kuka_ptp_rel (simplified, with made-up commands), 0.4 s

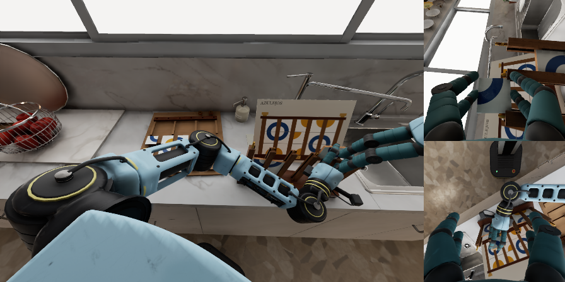R joints -37 135 68 110 -50 94 150, 380 -160 1306, 0 0 -100, 0 100 0, 112, tips 19 -66 131, 19 66 131, -19 66 131, -19 -66 131. L joints 66 -3 -99 85 -29 -77 104, 551 -162 1154, 96 -26 4, 3 -7 -100, 50, tips 18 33 131, 19 -33 131, -19 -35 131, -19 35 131. Torso joints 834. Base. Head 32 49. Camera 121 39 1531, 56 35 -75, 52 -85 0

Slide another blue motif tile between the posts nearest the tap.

L: PTP_REL {A1 -0.35, A2 -0.42, A3 -0.35, A4 -0.87, A5 1.24, A6 0.39, A7 -1.78}
L: SET_middle({middle_x 0.0, middle_y 1.0, middle_z -0.5})
L: SET_ring({ring_x 0.0, ring_y -1.0, ring_z -0.5})
